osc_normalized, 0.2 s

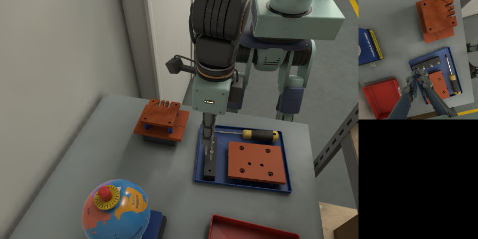R 568 -237 158, 0 -1 -100, -99 10 0, 7. Base. Camera 902 -241 589, -65 -12 -75, -14 99 -3

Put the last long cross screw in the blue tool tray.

[0.068, 0.074, -0.165, 0.000, 0.000, 0.000, 1.00, 0.000, 0.000, 0.000]
